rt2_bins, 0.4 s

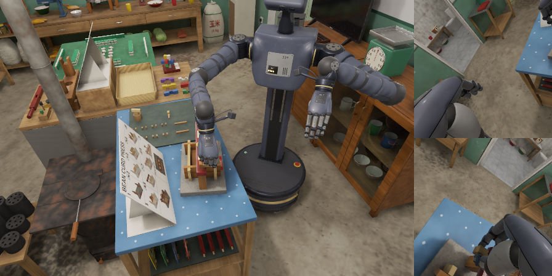R 715 -124 175, -13 -6 -99, 87 47 -14, 2, tips 15 35 124, 16 59 125, 7 45 63, -10 43 56, -22 42 51. L 520 200 297, 0 0 -100, -100 0 0, 96, tips 15 12 123, 21 -106 124, 4 -106 125, -13 -107 122, -28 -104 102. Base. Camera 1402 176 957, -68 -32 -65, -38 92 -5

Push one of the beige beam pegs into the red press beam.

0 129 125 127 128 128 130 255 128 128 128 128 128 128 128 128 128 128 128 128 128 128 128 128 128 128 128 128 128 0 128 128 128 128 128 128 128 128 128 128 128 128 128 128 128 128 128 128
